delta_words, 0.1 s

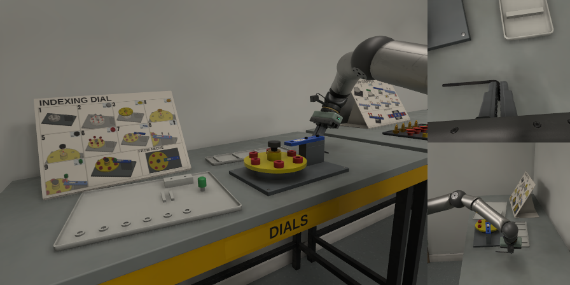R 382 222 909, -48 86 -14, -29 0 96, 4. Camera 260, -1 22 98, 100 6 0

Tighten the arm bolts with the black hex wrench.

R left 4 up 3 near 1 tipaway 3 tipright 10 close 4
